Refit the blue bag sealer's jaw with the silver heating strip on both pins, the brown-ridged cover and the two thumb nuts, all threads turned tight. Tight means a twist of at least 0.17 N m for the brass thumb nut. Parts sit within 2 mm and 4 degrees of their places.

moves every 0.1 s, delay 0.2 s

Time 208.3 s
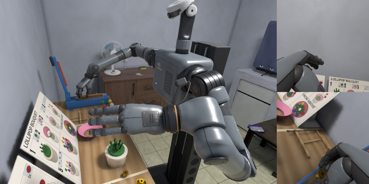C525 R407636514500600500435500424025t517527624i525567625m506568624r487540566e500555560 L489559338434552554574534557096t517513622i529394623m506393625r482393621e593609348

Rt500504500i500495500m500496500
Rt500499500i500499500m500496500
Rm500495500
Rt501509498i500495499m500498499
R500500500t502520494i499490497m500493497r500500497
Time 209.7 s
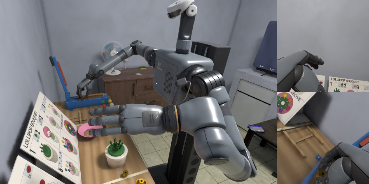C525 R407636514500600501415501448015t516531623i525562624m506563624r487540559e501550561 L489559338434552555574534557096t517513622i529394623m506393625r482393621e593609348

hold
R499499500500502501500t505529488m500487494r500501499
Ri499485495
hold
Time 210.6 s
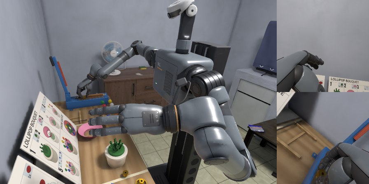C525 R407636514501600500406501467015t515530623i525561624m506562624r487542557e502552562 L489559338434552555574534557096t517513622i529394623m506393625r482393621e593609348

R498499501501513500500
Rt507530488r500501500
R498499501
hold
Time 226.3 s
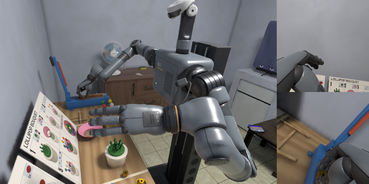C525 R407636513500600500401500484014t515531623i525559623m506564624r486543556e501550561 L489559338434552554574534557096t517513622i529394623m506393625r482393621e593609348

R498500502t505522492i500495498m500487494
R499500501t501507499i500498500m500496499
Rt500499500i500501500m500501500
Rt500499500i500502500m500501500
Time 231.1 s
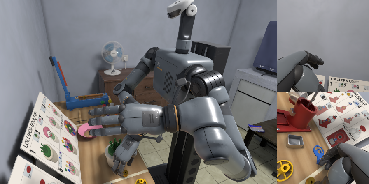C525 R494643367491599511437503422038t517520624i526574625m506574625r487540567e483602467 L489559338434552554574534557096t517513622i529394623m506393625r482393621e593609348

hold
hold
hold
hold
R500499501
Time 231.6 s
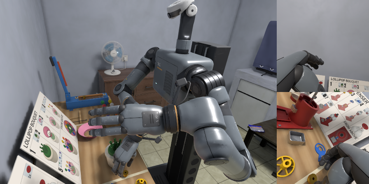C525 R494644368491599510437503422038t517520624i526574625m506574625r487540567e483602468 L489559338434552555574534557096t517513622i529394623m506393625r482393621e593609348

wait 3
R503510503500499500500
R505519505
R504521505
R501516502
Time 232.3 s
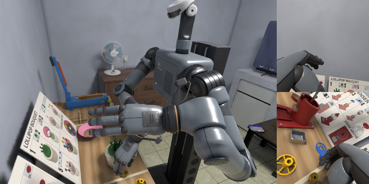C525 R495649369491599510438503422038t517520624i526574625m506574625r487540567e483603469 L489559338434552555574534557096t517513622i529394623m506393625r482393621e593609348

R500508501
hold
R500500500
hold
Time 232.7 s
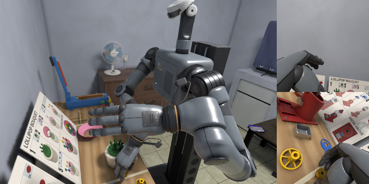C525 R495652369491599510438503422038t517520624i526574625m506574625r487540567e484604470 L489559338434552554574534557096t517513622i529394623m506393625r482393621e593609348

Rt500503500i500497500m500497500
Rt500506500i499495500m500495500
Ri499495500m500495500
Rt500505500i499494500m500495500
Rt500505500i499494500m500495500
Ri499494500m500495500
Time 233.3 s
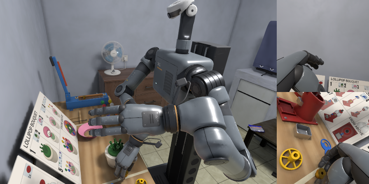C525 R495652369491599510438503422027t517525624i525568625m506569625r487540567e484604470 L489559338434552555574534557096t517513622i529394623m506393625r482393621e593609348

Rt500504500i499494500m500494500
Rt500500499i500499500m500494500
Rm500494500
Rt500505499i500496499m500499499
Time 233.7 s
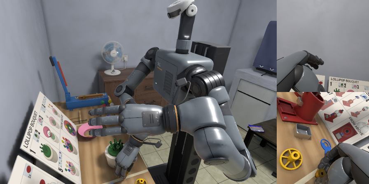C525 R495652369491599510438503422019t517527624i525564625m506562625r487540567e484604470 L489559338434552554574534557096t517513622i529394623m506393625r482393621e593609348

Rt501510498i499494498m500499498r500500498
Rt501511498m500499498r500500497
hold
R500498500r500500497
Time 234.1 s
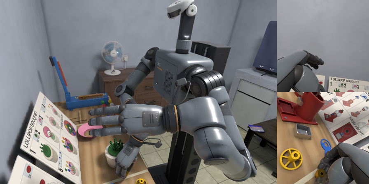C525 R495652369491599510438503422017t517529623i525563625m506561624r487540565e484604470 L489559338434552555574534557096t517513622i529394623m506393625r482393621e593609348

R500496500t501508498i499494498r500500497
R500492500m500497499r500500497e496496498
R500490500
R500487500r500500497
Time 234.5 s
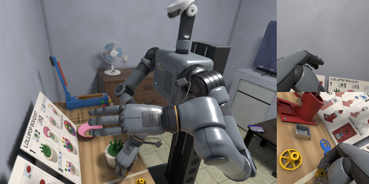C525 R495651369491599510438503422017t516529623i525563625m506562624r487540561e484604470 L489559338434552555574534557096t517513622i529394623m506393625r482393621e593609348

R500486500
R500491500
Rr500501499
hold
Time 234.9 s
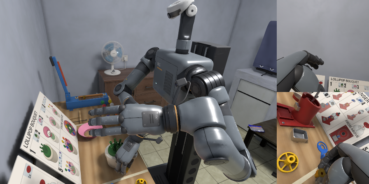C525 R495646369491599510438502422017t516529623i525563625m506561624r487540558e483603469 L489559338434552555574534557096t517513622i529394623m506393625r482393621e593609348

hold
Rr500501499
R500498500
R499489496
R497479490499501500500
R493469484497503501500
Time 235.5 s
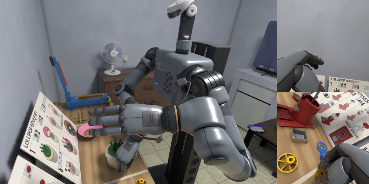C525 R495644369491599510438503422017t516529623i525563625m506561624r487542557e483602468 L489559338434552554574534557096t517513622i529394623m506393625r482393621e593609348

R486462482494504502500
R476456489490505503500e489488500
R467454500486506504500e483491514
R460459516484506503500t501509498i499493498r500501500e481497531
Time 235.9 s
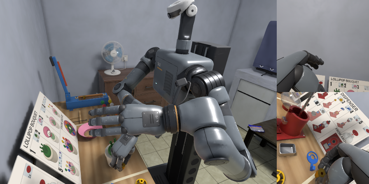C525 R489629362489599502434494425017t516529623i525563625m506561624r487542557e481598465 L489559338434552555574534557096t517513622i529394623m506393625r482393621e593609348

R458466530485506503500t502510497e482502544
R459474540489506502500t502511497i499492498m500497499e486503550
R461480544492505501500r500500499e490501552
R463485547496505500500e493499553
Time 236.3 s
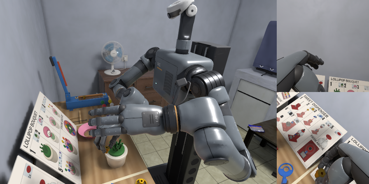C525 R470612375483597482428476436016t517529623i525563625m506561624r486543557e474598481 L488559338434552555574534557096t517513622i529394623m506393625r482393621e593609348

R465488550499504499500e496497551
R467491552500504498500e500496553
R469493553499504498500e505493555
R471495554499504499500e510491556
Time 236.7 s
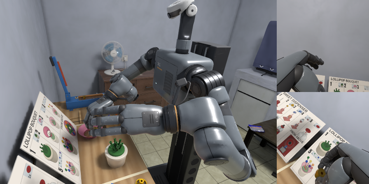C525 R457608394484597480424475440016t517529623i525563625m506561624r486542556e473597505 L489559338434552555574534557096t517513622i529394623m506393625r482393621e593609348

R472497555500504499500e514488557
R474499556500503499500e518484557
R475500557500503499500e523480557
R477501557500503499500e528476554
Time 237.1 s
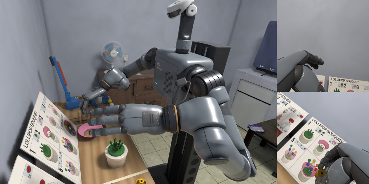C525 R445606418485597479421475445016t517529623i525563625m506561624r486542556e479592529 L489559338434552555574534557096t517513622i529394623m506393625r482393621e593609348

R478502558500504499500e532470552
R479504559500504499500
R480505559501503499500
R481506558503503498500
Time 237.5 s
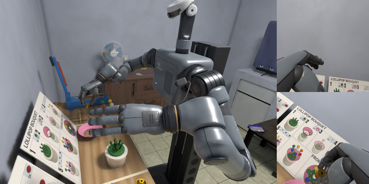C525 R436607443485597479417476449016t517529623i525563625m506561624r486542556e493579551 L489559338434552555574534557096t517513622i529394623m506393625r482393621e593608348

R482507558505503498500
R483508559506503497500
R485509558506503497500
R486510558506504497500
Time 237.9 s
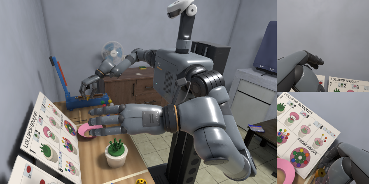C525 R428611472488598486414483451016t517529623i525563625m506561624r486542556e507559563 L489559338434552555574534557096t517513622i529394623m506393625r482393621e593609348

R488511559507504497500
R489512560508503497500
R490513560508503498500
R493515560507503498500
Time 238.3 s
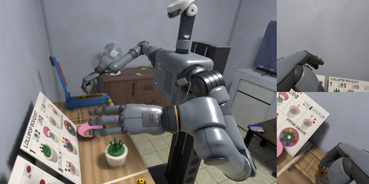C525 R424616497492600496412491454016t517529623i525563625m506561624r486542556e517551566 L489559338434552555574534557096t517513622i529394623m506393625r482393621e593609348

R495517559507503498500
R497517554506503498500
R499517548505503498500
R501516540504502498500
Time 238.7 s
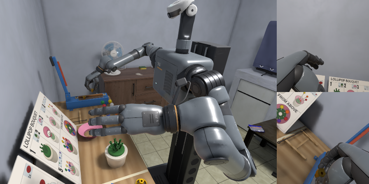C525 R423622519495600504410497457016t517529623i525563625m506561624r486542556e525554568 L489559338434552555574534557096t517513622i529394623m506393625r482393621e593608348

R502515533503501499500
R503514524
R503513515
R501508507
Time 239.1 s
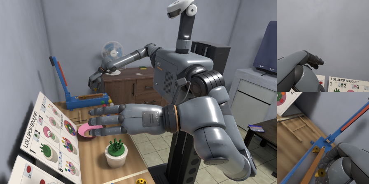C525 R424629535497600508409500458016t517529623i525563625m506561624r486542556e529555569 L489559338434552555574534557096t517513622i529394623m506393625r482393621e593608348

hold
R500500500
hold
hold
R501502501
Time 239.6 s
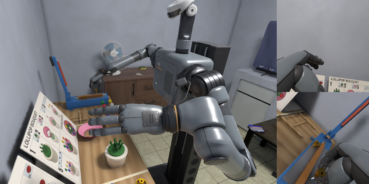C525 R425631536497600508409500458016t517529623i525563625m506561624r486542556e529556569 L489559338434552554574534557096t517513622i529394623m506393625r482393621e593608348

R501504501500500501500
R501505501499500501500
R501504501e499499500
R501503501e499497500
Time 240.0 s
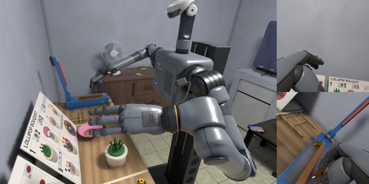C525 R425632536496600508409499458016t517529623i525563625m506561624r486542556e530557569 L489559338434552554574534557096t517513622i529394623m506393625r482393621e593608348

R500504500
R500505500
R500505500
R500505500
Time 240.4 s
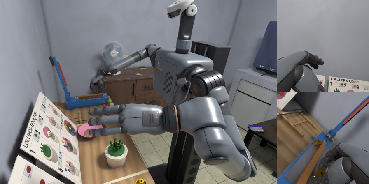C525 R425634537496600507409499458016t517529623i525563625m506561624r486542556e529556569 L489559338434552554574534557096t517513622i529394623m506393625r482393621e593609348

hold
hold
hold
R500500500499500500500t501507498i499493498m500498499
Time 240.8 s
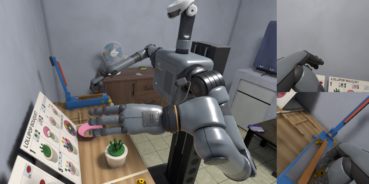C525 R425635537496600507409499458016t517529623i525563625m506561624r486542556e529556569 L489559338434552554574534557096t517513622i529394623m506393625r482393621e593609348

R500500501497500499500t500502500i500498500m500499500
R500500502493500496500t500499500i500501500m500501500
R499500501487500494500t500499500i500501500m500502500
R499499493482500492500t500498500i500502500m500502500
R500495484481500491500t500498500i500502500m500503500
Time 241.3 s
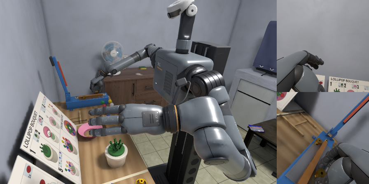C525 R425636537500600496409499458019t516528623i525565625m506563624r486542556e527555568 L489559338434552554574534557096t517513622i529394623m506393625r482393621e593609348

R512494485487500494500t501495500i501507500m500508500r500499502
R522496494t500494500m500508500r500499505
R519500508499500499500t500496500r500497506e518501502
R507503520t500499500r500498506e507505500
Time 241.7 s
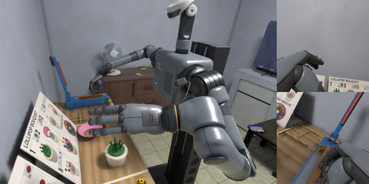C525 R428634531508597478409498458028t517524624i526569625m506568624r487542557e530559569 L488559338434552554574534557096t517513622i529394623m506393625r482393621e593609348

R495507526r500500505e498509499
R488510532m500495499r500501504e495508499
R490511534m500488498
R492510532501502499500i500495499m500490498 L500498504
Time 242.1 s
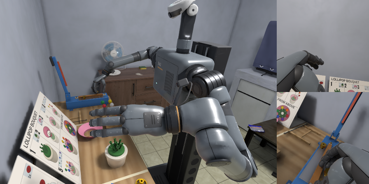C525 R430635537508597477410498457039t517521623i526573625m506581626r487540565e530562568 L489559337434552554574534558096t517513622i529394623m506393625r482393621e594609348

R482505507i499488498m500497499
R470498477m500501500
R479491457i500499500 L500501497
R501490455501500500500m500502501e496480501 L500501496
